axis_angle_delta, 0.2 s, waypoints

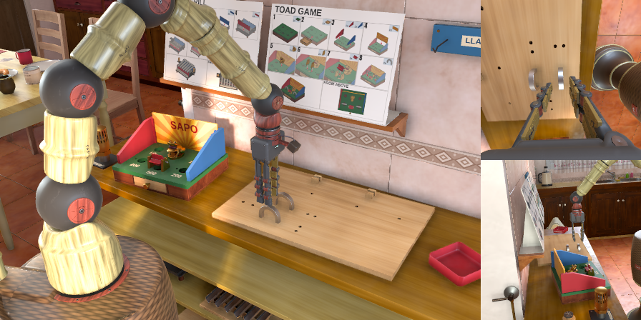R 464 -310 104, 0 1 -100, -95 33 0, 39. Base. Camera -698 -598 829, 85 27 -46, 27 -96 -6

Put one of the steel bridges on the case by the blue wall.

position: 0.1 0.0 -0.6; rotation: -0.67 -0.72 -0.15 0.9
base: 0.0 0.0 0.0
